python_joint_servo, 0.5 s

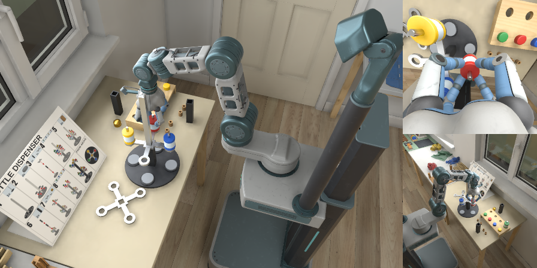R joints 0 3 8 113 0 59 125, 561 -13 211, 0 0 -100, -60 -80 0, 37, tips 0 -28 156, 28 0 156, 0 28 156, -28 0 156. Torso joints 584. Base. Camera 136 819 1281, 16 -60 -78, -96 -29 2
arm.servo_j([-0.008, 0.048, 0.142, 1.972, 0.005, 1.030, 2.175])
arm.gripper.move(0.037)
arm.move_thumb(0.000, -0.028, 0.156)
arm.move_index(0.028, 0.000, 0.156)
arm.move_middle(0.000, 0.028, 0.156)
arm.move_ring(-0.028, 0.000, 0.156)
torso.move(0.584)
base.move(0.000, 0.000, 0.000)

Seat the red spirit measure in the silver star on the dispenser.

arm.gripper.move(0.057)
arm.move_thumb(0.000, -0.038, 0.157)
arm.move_index(0.038, 0.000, 0.157)
arm.move_middle(0.000, 0.038, 0.157)
arm.move_ring(-0.038, 0.000, 0.157)
